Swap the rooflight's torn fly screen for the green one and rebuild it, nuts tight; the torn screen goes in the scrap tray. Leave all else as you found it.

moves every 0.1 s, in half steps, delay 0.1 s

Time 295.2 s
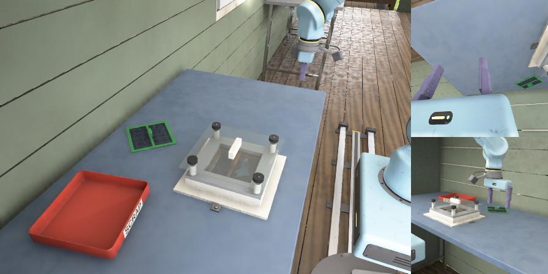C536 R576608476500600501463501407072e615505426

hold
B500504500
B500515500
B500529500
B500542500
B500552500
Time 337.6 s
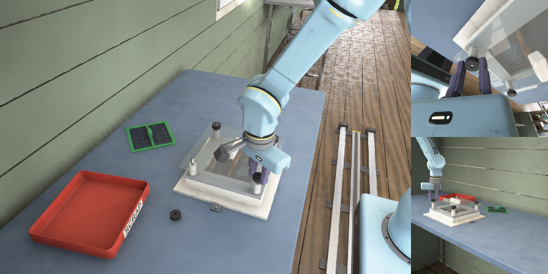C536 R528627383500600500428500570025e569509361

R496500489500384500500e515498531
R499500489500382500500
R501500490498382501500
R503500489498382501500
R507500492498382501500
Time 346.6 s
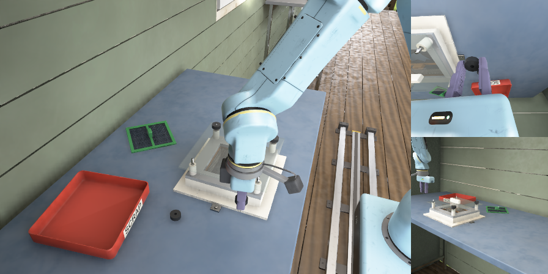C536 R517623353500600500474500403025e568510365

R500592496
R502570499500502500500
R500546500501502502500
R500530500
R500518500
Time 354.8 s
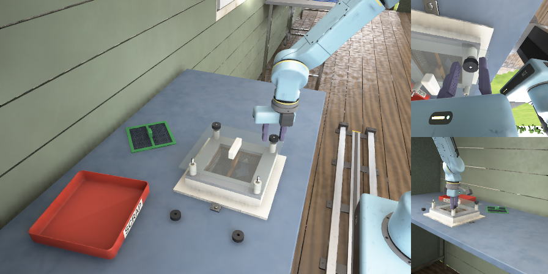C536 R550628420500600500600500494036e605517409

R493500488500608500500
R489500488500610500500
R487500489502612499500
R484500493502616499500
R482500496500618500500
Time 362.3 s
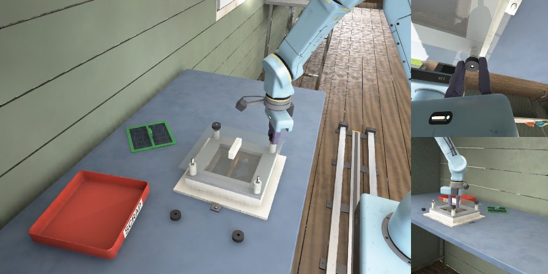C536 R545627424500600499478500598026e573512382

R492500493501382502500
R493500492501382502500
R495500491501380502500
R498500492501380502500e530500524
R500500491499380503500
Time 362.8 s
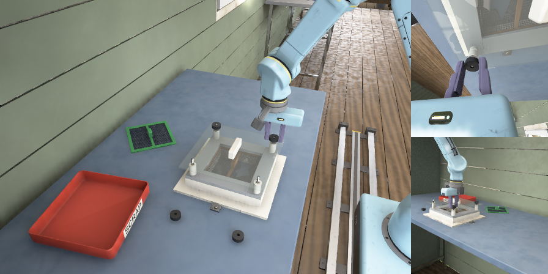C536 R543627421501600500403501524026e579511387

R501500493499382503500
R503500494499382503500
R504500495499380503500
R505500497499380503500
R507500501499380503500
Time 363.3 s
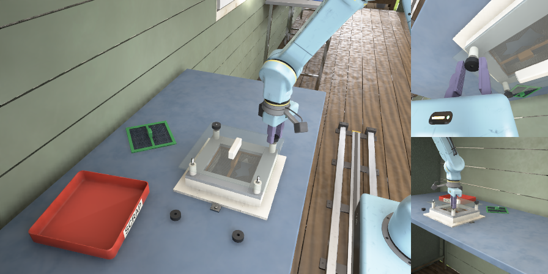C536 R544627418501600500435501424026e586511392

R508500502498380504500e538506531
R507500505498380504500
R507500505498380504500
R505500509499382503500
R505500509499384503500
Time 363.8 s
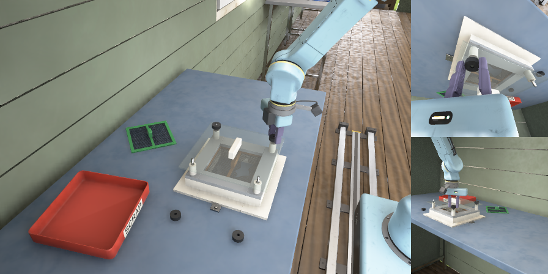C536 R548627418501600500539500408026e595512399

R503500510497386502500e539518540
R501500511497386502500e538522543
R500500512498388501500e532522540
R497500511498390501510
R499500507498420501509
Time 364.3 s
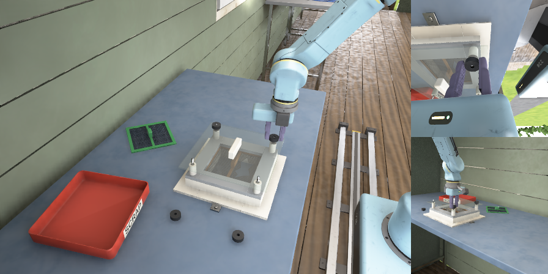C536 R549627420500600500599500489026e604516408

R505500504498464501500
R506502499500518500500
R504502491500570500500
R498500485500600500500
R496498484500606500500
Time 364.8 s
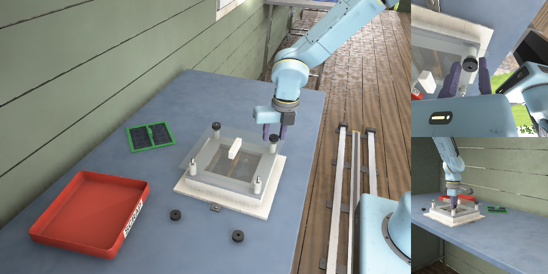C536 R550627421500600500600500501035e605517409

R494500485502608499500
R489500485502610499500
R487500489500614500500
R486500492500616500500
R484500495500616500500e468496477
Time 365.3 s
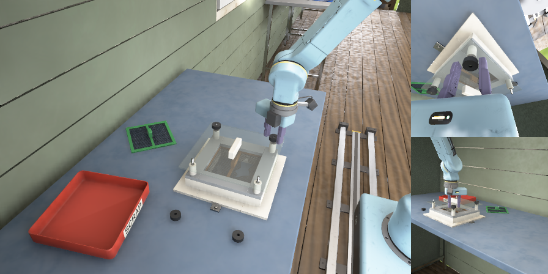C536 R548627417500600500553500415035e596512400

R483500498501618497500e469498478
R483500503501618497500e468498479
R482500505500618500500
R487500510500618500500
R489500513502618499500
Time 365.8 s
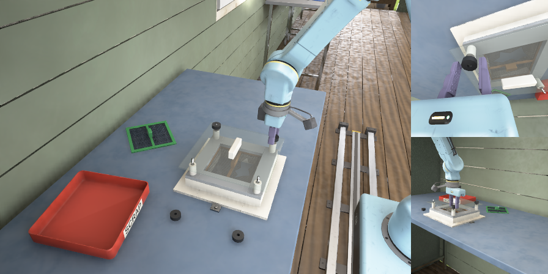C536 R544627417500600500448500415035e588511394

R490500515502616499500
R495500515500618500500
R498500517499618498500
R503500517499618498500
R504500516500618500500
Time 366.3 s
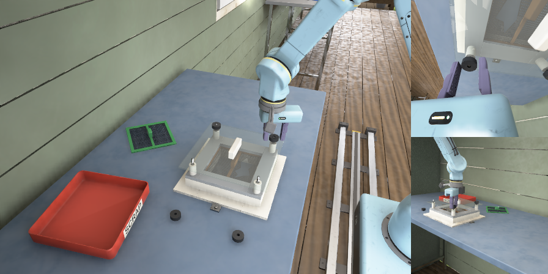C536 R542627421500600500400500509035e580512388

R510500513500618500500
R511500512500616500500e483502487
R514500508499616498500e484500484
R516500505499606498465e483500482
R510500497502564499500e489500485
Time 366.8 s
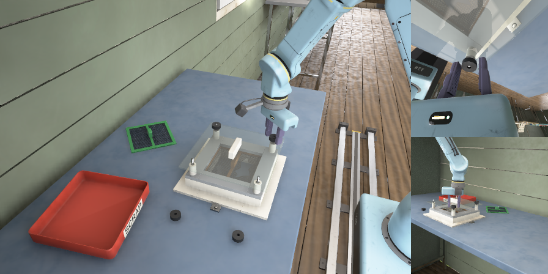C536 R544627425500600500464500593035e574512383

R503500494502510499500
R494500497501448502500
R489500497498402501500
R488500495500382500500
R489500493501380502500
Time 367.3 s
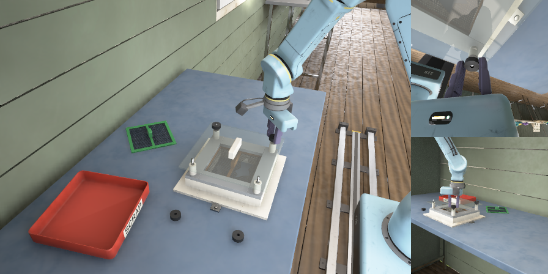C536 R545627423500600500456500590026e575512383

R492500491499380503500
R494500490499380503500
R497500490501380502500
R500500491501378502500e530500524
R502500492499378503500e534500527
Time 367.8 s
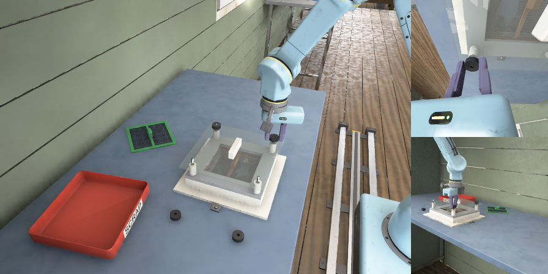C536 R543627420500600500400500501026e581511388

R503500494499380503500
R506500494499380503500
R507500496499380503500
R508500498499380503500
R508500502499380503500e538506531
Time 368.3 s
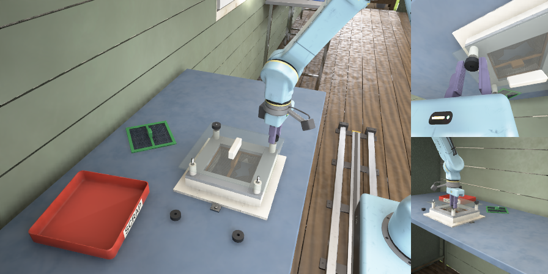C536 R545627417501600500455500411026e588511393

R509500504498378504500
R508500507497380502500
R507500508498382501500
R505498509498384501500
R504498511498386501500
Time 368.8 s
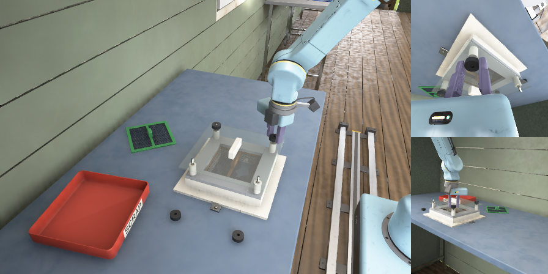C536 R548627418501600500559500419026e597513401

R501496511498388501500
R500496512498390501500e535520538
R498496513498392501500
R498498508498420501500
R498500504498462501500
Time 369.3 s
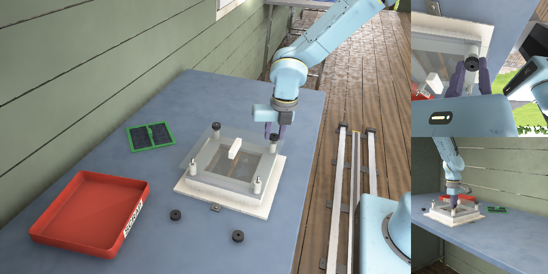C536 R549626421500600500600500509026e605517410

hold
hold
R500496500
R500476500
R500454500500504500500
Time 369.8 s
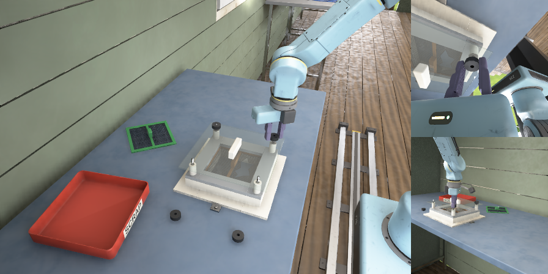C536 R549626422500600499597500526026e607518411

R502444508500526500500
R505446520500554500500
R506468531500582500500
R508490539502602499500
R509500543501610497500
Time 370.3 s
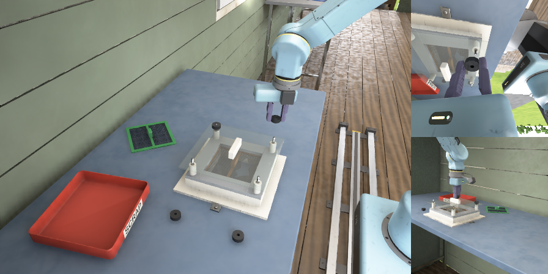C536 R550614425499600500599501488026e610512403

R509500541500612500500e485500497
R510500542500614500500e487502498
R510502542502614499500e483502498
R508510542501614497500
R509526541501612497500
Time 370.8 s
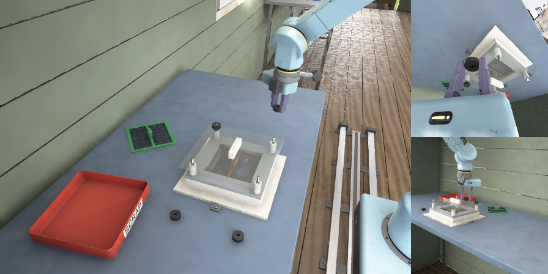C536 R552614437500600500538500408026e605512401

R508562535500594500500
R506592527500570500500
R504608516502542499500
R500604504502516499500
R500582500
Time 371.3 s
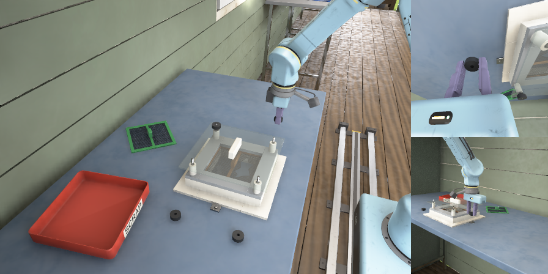C536 R554632446500600499464499407026e596520411

R500558500
R502536499
R500522500
R500512500
hold
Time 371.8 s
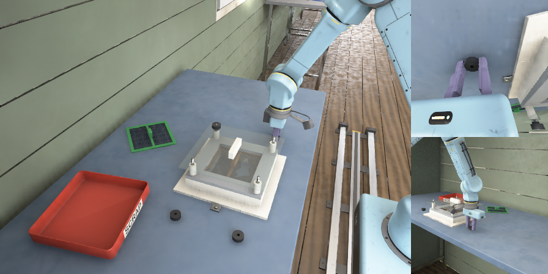C536 R554647445500600500463500407026e590528418

hold
R500500500
hold
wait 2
R500500500500500500510
R500500500500500500509
